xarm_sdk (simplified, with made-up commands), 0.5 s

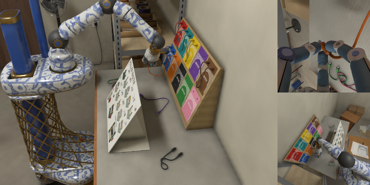R 570 20 134, -10 60 -79, -40 -75 -52, 9, tips 0 -14 146, 12 5 148, -10 4 149. Base. Camera 317 -1474 963, 10 81 -57, 99 -13 -1
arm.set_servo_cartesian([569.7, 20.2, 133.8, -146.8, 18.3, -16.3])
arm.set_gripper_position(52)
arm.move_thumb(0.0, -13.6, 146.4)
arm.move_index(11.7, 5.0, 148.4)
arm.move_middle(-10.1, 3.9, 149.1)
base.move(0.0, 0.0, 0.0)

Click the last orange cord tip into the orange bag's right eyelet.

arm.set_servo_cartesian([575.2, -34.8, 178.0, -148.7, 31.8, -50.9])
arm.set_gripper_position(0)
arm.move_thumb(0.0, -14.1, 146.3)
arm.move_index(1.8, 3.3, 144.6)
arm.move_middle(0.8, 1.8, 144.5)
base.move(0.0, 0.1, 0.0)
